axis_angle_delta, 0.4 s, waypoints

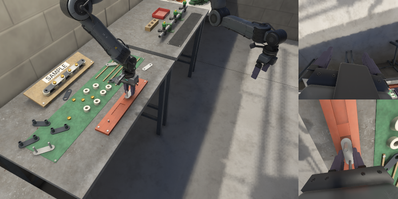R 102 -386 889, 0 -1 -100, -90 -43 0, 29. L 525 186 1014, 0 0 -100, 0 -100 0, 94. Base. Camera 857 -876 1726, -54 46 -71, 63 78 2

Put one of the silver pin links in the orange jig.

right position: 0.0 -0.2 -0.3; rotation: -0.02 -0.23 -0.97 0.1; gripper: 0.0
left position: 0.0 0.0 0.0
base: 0.0 0.0 0.0
